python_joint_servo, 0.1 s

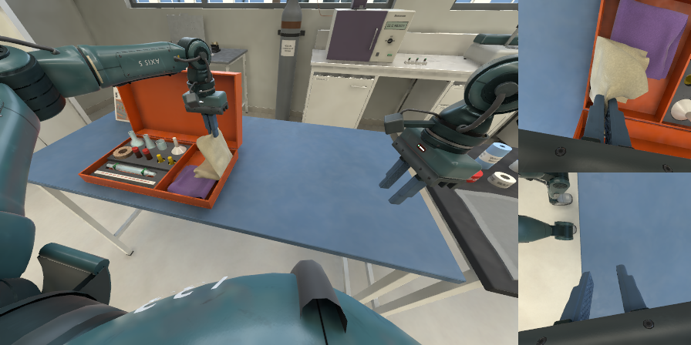R joints 104 53 -92 113 -73 90 137, 405 -189 178, -3 14 -99, 97 23 0, 31. L joints 109 43 -108 76 -73 87 30, 547 278 162, -1 -5 -100, 2 100 -5, 4. Torso joints 377. Base. Head 14 44. Camera 109 20 459, 70 17 -69, 24 -97 0
right.servo_j([1.819, 0.931, -1.601, 1.972, -1.273, 1.563, 2.390])
right.gripper.move(0.031)
left.servo_j([1.894, 0.742, -1.884, 1.321, -1.277, 1.526, 0.517])
left.gripper.move(0.004)
torso.move(0.377)
base.move(0.000, 0.000, 0.000)
head.move(0.245, 0.768)

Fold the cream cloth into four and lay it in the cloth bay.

left.servo_j([1.889, 0.737, -1.884, 1.323, -1.278, 1.520, 0.524])
left.gripper.move(0.006)
head.move(0.244, 0.768)
